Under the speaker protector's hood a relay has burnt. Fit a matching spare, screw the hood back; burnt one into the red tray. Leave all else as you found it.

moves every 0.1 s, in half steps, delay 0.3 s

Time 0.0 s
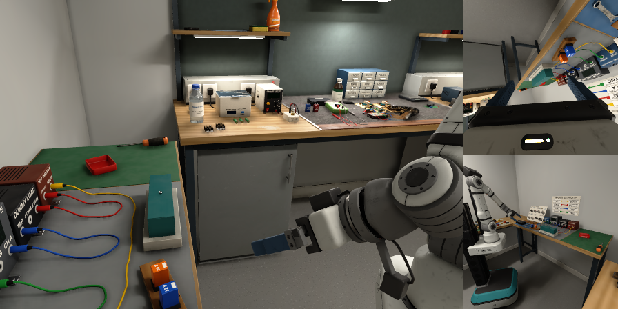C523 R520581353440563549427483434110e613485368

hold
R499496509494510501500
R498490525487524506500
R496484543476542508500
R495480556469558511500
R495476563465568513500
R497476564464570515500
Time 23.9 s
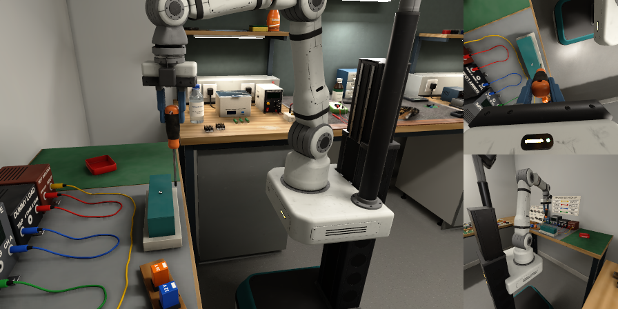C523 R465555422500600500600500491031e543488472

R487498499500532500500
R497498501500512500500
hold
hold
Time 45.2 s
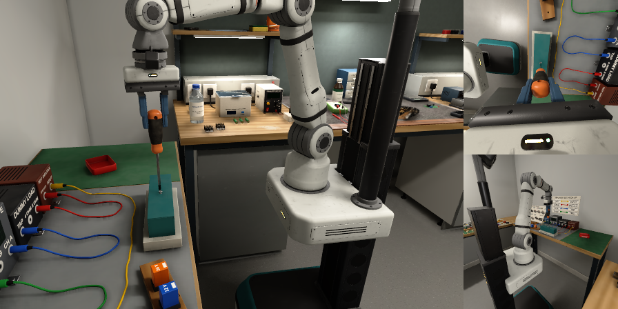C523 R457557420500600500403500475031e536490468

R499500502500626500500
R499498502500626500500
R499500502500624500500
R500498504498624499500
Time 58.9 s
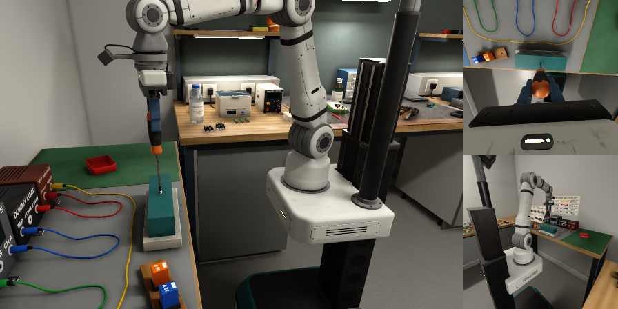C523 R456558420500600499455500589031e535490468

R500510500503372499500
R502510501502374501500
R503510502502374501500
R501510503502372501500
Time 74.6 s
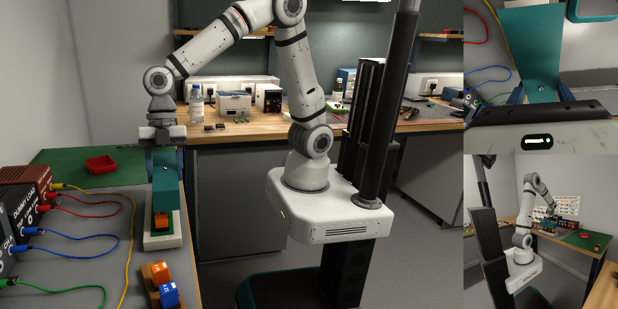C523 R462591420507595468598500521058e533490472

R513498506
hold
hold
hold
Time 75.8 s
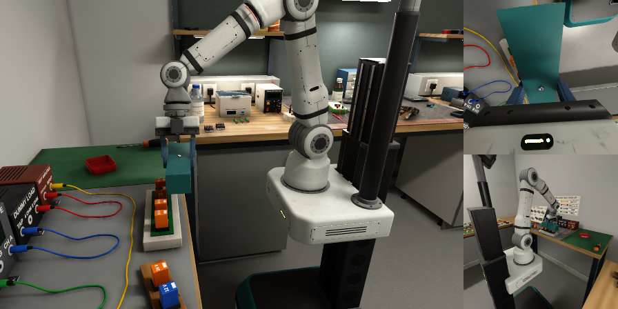C523 R465590438504594467599499511058e540488479

R430498600500524500500
R429498599502524501500
R429496599502524501500
R429498599502524501500
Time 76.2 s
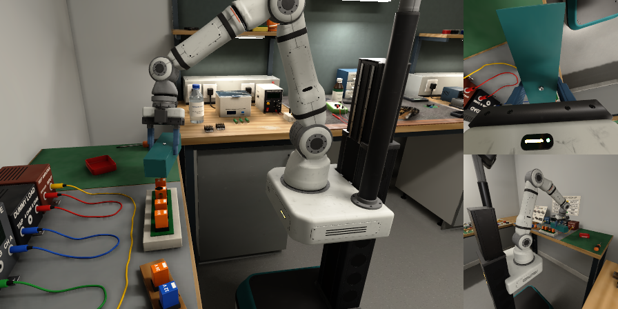C523 R450590458499594467600500495058e532490483

R434504595502522501500
R440514585502520501500
R454534563500514500500
R470554540500510500500
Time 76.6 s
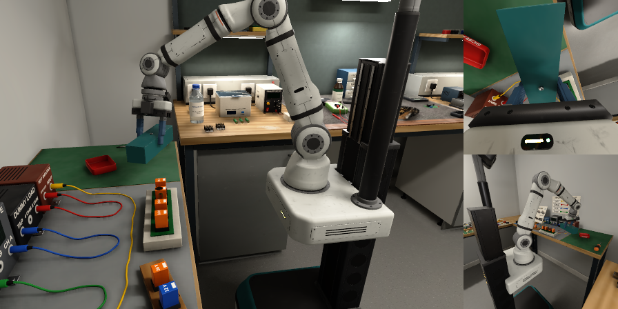C523 R436590479493594468597499478058e523493490

R486574517
R497584505
R500576500
R500558500
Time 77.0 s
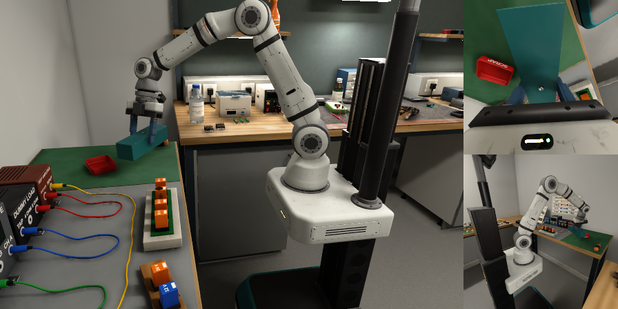C523 R426596493490594469595499467058e513499495

R503534499
R503516499
R500506500
R500504500
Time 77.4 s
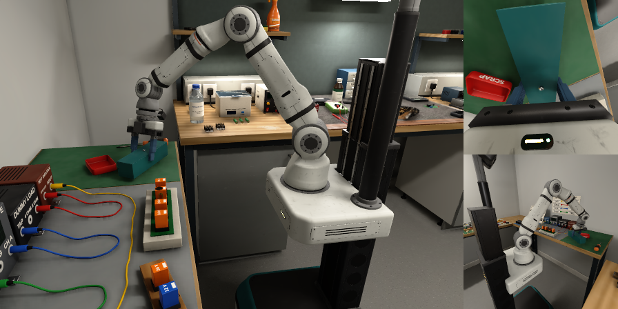C523 R425612493490595469594500467058e506503497

R500502500
hold
hold
R500498500
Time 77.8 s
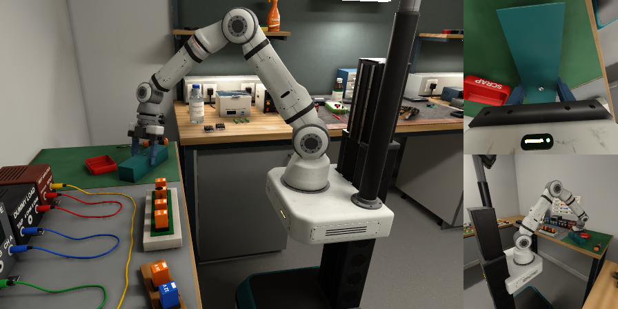C523 R425614493489595469594500467058e505504497

hold
hold
hold
R500500500500500500524
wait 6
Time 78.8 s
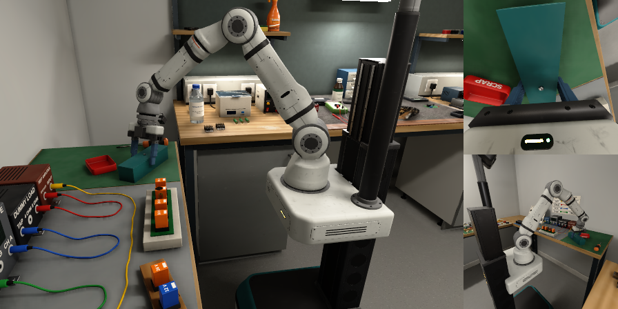C523 R425614493489595469594500467067e505504497

hold
R505476508
R507452514502500501466
R513430509507498507500
R518426490514496511500
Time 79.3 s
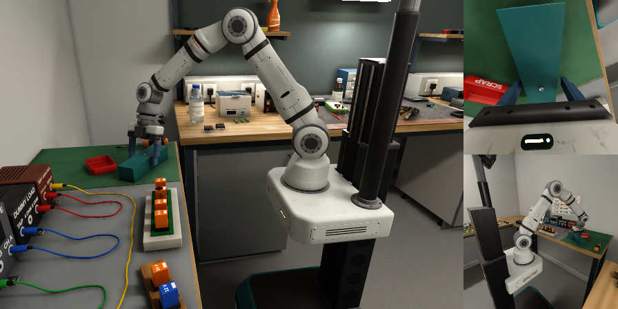C523 R425615493489595469594500467082e505504497

R525430454529492518500
R529438426539486525500
R535450406536482526500
R538462401527480520500
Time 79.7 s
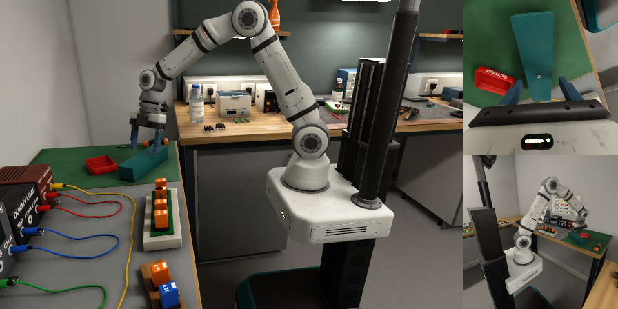C523 R427604495487595472595504468076e514498495

R540478395516476513500
R542490387505474503500
R547498383494470491500
R550500382486468481500
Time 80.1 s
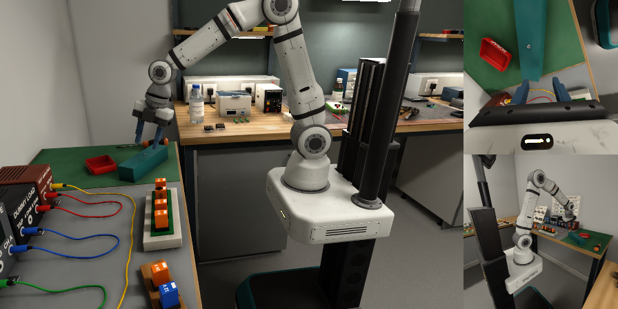C523 R434592477472596494595527483048e532490484

R553500382479466470500
R553498384473466461500
R545498405473472464500
R532498432478480471500
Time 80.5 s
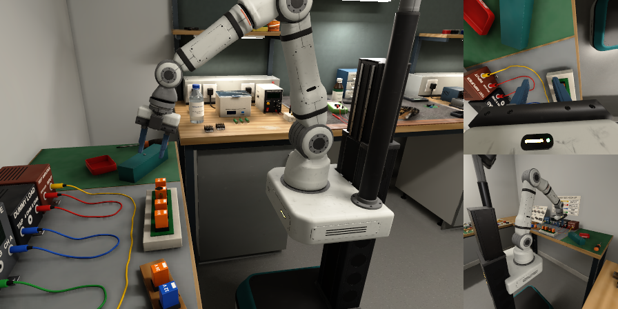C523 R444591453476596488597524502048e537488479

R518498464486488481500
R507498485
hold
R500498500
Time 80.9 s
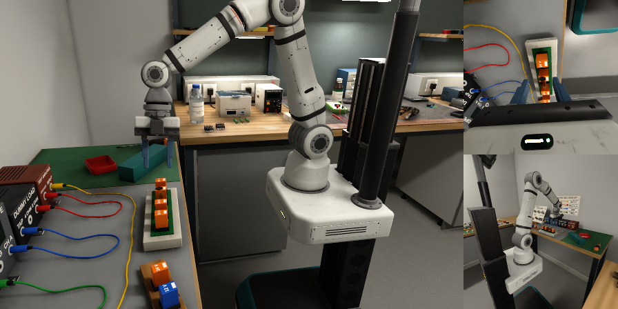C523 R453590434503596471598503519048e530491475

R500504500
R502524494
R503548485
R504564479
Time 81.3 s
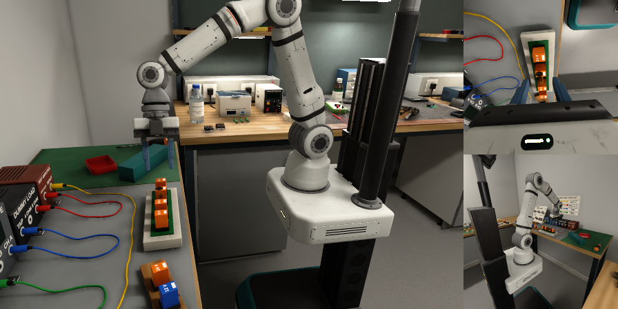C523 R454590432507595468598500521048e529491475

R504568479
R505556482
R504540486
R502520494
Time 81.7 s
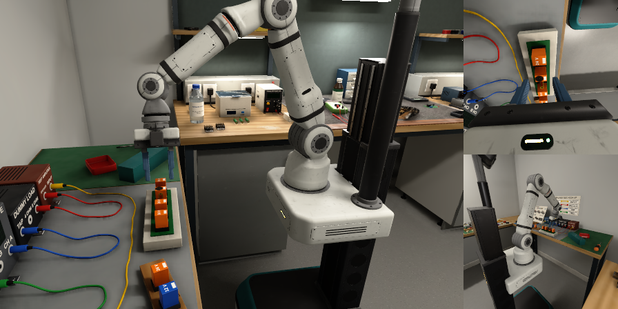C523 R455598430507595468598500521048e525493473

hold
hold
R500498500500500500460
R500500500500500500460
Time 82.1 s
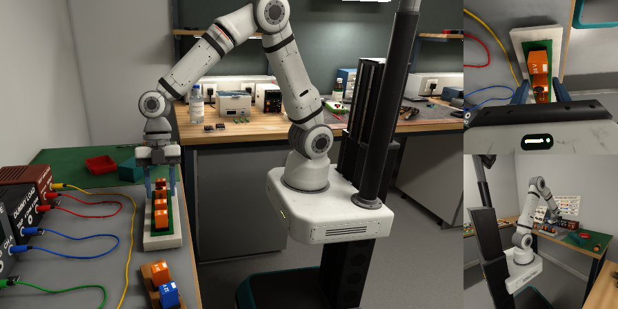C523 R455607427507595468598500521048e521495470

R500500500500500500460
R500500500500500500460
R500498500500500500466
hold
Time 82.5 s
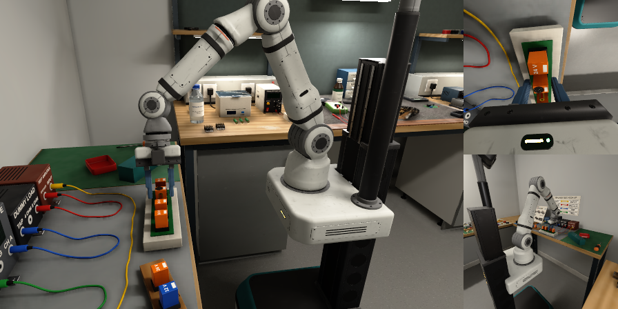C523 R455607427507594468598500521038e521495470

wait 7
R500496500
hold
hold
R500492500498500506500
R500488500497500508500
R500488500500500496500
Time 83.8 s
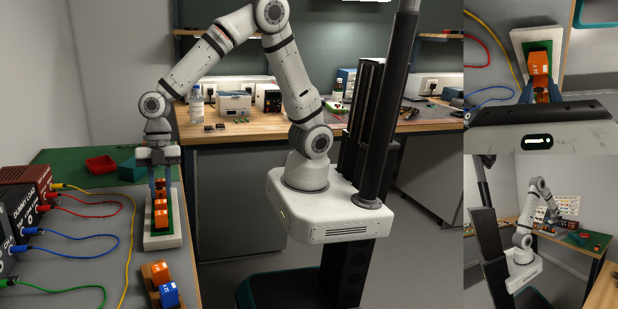C523 R455607427507595468598500521027e521495470

R497486501504500483500
R498488499499500497500
R502486501494500517500
R504486500496500507500
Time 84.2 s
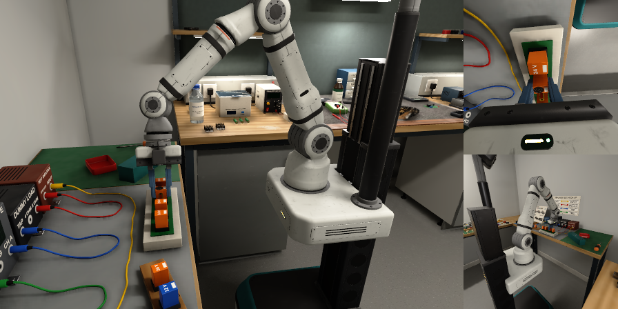C523 R455607427506595468598501521027e522495470

R500486500504500483500
R497488501504500486500
R499486502500500504500
R503492502495500511500
